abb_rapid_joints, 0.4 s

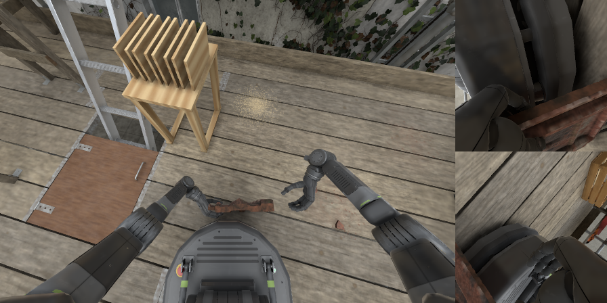R joints 47 40 -43 66 80 -106 116, 356 -266 310, -39 84 -39, -71 -54 -46, 51, tips 15 14 124, 21 80 125, 4 80 125, -12 81 122, -28 82 109. L joints 46 6 -42 25 85 -80 140, 326 39 165, 6 -86 -50, 100 3 7, 25, tips 16 -29 126, 22 -69 128, 3 -68 128, -13 -67 122, -28 -68 109. Torso joints 19. Base. Head 0 40. Camera 309 -1 1008, 36 0 -93, 0 -100 0
T_ROB_R: MoveAbsJ [46.8,39.5,-43.3,65.5,80.4,-105.7,116.2], vmax, fine, tool0;
T_ROB_R: g_MoveTo 51.1;
T_ROB_R: Set_thumb [15.4,13.7,124.1];
T_ROB_R: Set_index [21.0,79.7,125.3];
T_ROB_R: Set_middle [3.8,80.1,125.3];
T_ROB_R: Set_ring [-12.3,80.7,121.8];
T_ROB_R: Set_little [-27.7,82.2,109.2];
T_ROB_L: MoveAbsJ [45.8,6.0,-42.1,24.5,85.4,-80.3,140.5], vmax, fine, tool0;
T_ROB_L: g_MoveTo 24.6;
T_ROB_L: Set_thumb [16.4,-29.2,126.5];
T_ROB_L: Set_index [21.6,-69.2,128.0];
T_ROB_L: Set_middle [3.5,-68.3,128.1];
T_ROB_L: Set_ring [-13.0,-66.6,122.4];
T_ROB_L: Set_little [-27.5,-67.5,109.1];
Set_torso [19.3];
Set_base [0.0,0.0,0.0];
Set_head [0.0,40.1];

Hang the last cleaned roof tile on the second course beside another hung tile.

T_ROB_R: MoveAbsJ [47.7,37.2,-45.0,56.2,88.2,-106.3,125.6], vmax, fine, tool0;
T_ROB_R: g_MoveTo 51.4;
T_ROB_R: Set_thumb [15.5,14.0,124.1];
T_ROB_R: Set_index [20.9,80.1,125.3];
T_ROB_R: Set_middle [3.8,80.7,125.3];
T_ROB_R: Set_ring [-12.3,80.4,121.7];
T_ROB_R: Set_little [-27.7,82.1,108.9];
T_ROB_L: MoveAbsJ [46.2,5.6,-42.0,23.3,85.5,-80.3,140.0], vmax, fine, tool0;
T_ROB_L: g_MoveTo 9.8;
T_ROB_L: Set_thumb [15.4,-54.9,118.5];
T_ROB_L: Set_index [21.4,-60.5,126.1];
T_ROB_L: Set_middle [4.1,-58.9,124.9];
T_ROB_L: Set_ring [-12.0,-57.1,119.6];
T_ROB_L: Set_little [-27.3,-67.9,109.1];
Set_head [0.0,40.2];
